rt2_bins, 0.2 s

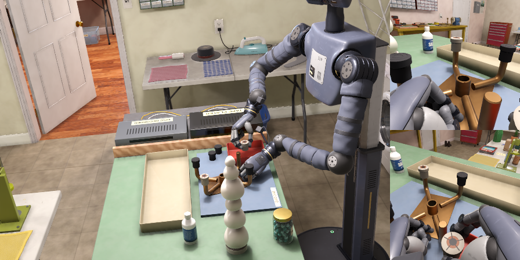R 424 -49 111, 1 53 -85, 100 -3 -1, 22, tips 16 28 124, 24 65 125, 6 65 125, -10 43 56, -22 42 50. L 484 29 26, 61 -35 -72, -67 -71 -22, 0, tips 21 -44 80, 17 -48 125, 6 -44 74, -10 -40 66, -22 -39 60. Base. Camera 969 1710 1174, -17 -87 -47, -97 24 -10

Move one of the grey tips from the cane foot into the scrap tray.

0 108 113 109 123 130 120 238 128 128 129 128 128 128 128 128 128 128 128 128 128 128 128 128 128 128 128 128 128 255 128 128 128 128 128 128 128 128 128 128 128 128 128 128 128 128 128 128
